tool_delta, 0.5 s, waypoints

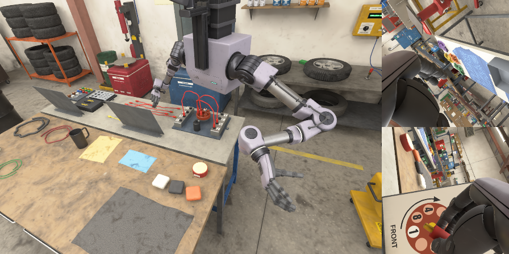R -370 841 1391, -42 71 -56, 42 -39 -82, 12, tips 16 31 124, 21 59 125, 5 58 125, -12 44 55, -28 40 51. L 285 574 374, 85 18 -50, 53 -30 79, 96, tips 15 12 123, 26 -105 124, 5 -106 125, -16 -106 122, -40 -102 103. Base. Camera 1019, -5 61 79, 100 8 0

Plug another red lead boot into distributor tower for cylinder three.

R500499500501501500488t501522492i499486495m500490495r500500500l500500500 L500500500 B472527429
